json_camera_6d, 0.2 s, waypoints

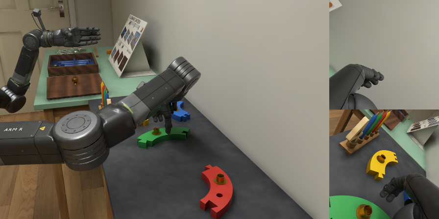R -5 43 973, 2 88 47, -38 -43 82, 62, tips 15 8 124, 24 85 126, 7 85 126, -10 40 66, -21 39 60. L -300 -285 1185, 72 18 -67, -69 29 -66, 96, tips 15 12 123, 21 -106 124, 4 -106 125, -13 -107 122, -28 -104 102. Camera 1255, 0 -93 -38
{"right": {"position": [-0.005, 0.043, 0.973], "rotation": [-0.924, 0.193, -0.329, -0.381, -0.428, 0.819], "gripper": 0.062, "thumb": [0.015, 0.008, 0.124], "index": [0.024, 0.085, 0.126], "middle": [0.007, 0.085, 0.126], "ring": [-0.010, 0.040, 0.066], "little": [-0.021, 0.039, 0.060]}, "left": {"position": [-0.300, -0.285, 1.185], "rotation": [-0.079, -0.941, -0.330, -0.691, 0.290, -0.663], "gripper": 0.096, "thumb": [0.015, 0.012, 0.123], "index": [0.021, -0.106, 0.124], "middle": [0.004, -0.106, 0.125], "ring": [-0.013, -0.107, 0.122], "little": [-0.028, -0.104, 0.102]}}

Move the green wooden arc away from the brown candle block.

{"right": {"position": [-0.005, 0.050, 0.976], "rotation": [-0.925, 0.193, -0.329, -0.381, -0.428, 0.820], "gripper": 0.061, "thumb": [0.015, 0.008, 0.124], "index": [0.024, 0.085, 0.125], "middle": [0.007, 0.084, 0.125], "ring": [-0.010, 0.040, 0.066], "little": [-0.021, 0.039, 0.060]}, "left": {"position": [-0.300, -0.285, 1.185], "rotation": [-0.080, -0.940, -0.331, -0.691, 0.291, -0.662], "gripper": 0.096, "thumb": [0.015, 0.012, 0.123], "index": [0.021, -0.106, 0.124], "middle": [0.004, -0.106, 0.125], "ring": [-0.013, -0.107, 0.122], "little": [-0.028, -0.104, 0.102]}}
